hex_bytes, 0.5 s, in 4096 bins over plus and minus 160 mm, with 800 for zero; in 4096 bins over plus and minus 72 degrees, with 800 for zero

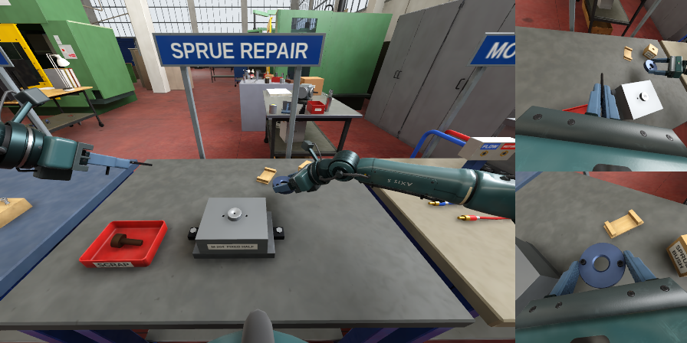R 93 363 460, -57 65 50, 66 0 76, 79. L -305 201 325, 40 63 67, 90 -14 -40, 4. Base. Head 0 34. Camera 441, 0 57 82, 100 0 0

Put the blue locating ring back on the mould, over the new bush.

A1B4E36947527FA8875E3800800800800800800FFF800800800800800
